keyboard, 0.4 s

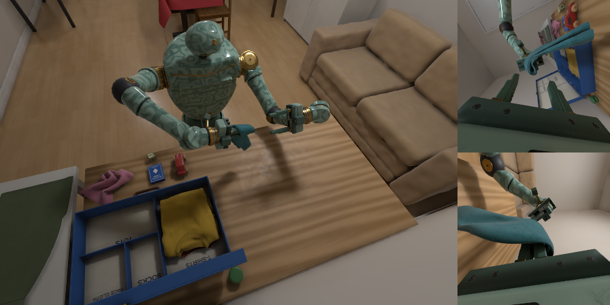R 88 616 498, 94 15 31, 10 -98 17, 4. L 196 615 537, -95 3 -31, 20 82 -54, 59. Base. Camera 1677, 3 84 54, 100 -4 0

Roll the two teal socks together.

R> i13 e2 j3 x4 L> a7 f1 s1 k14 l4
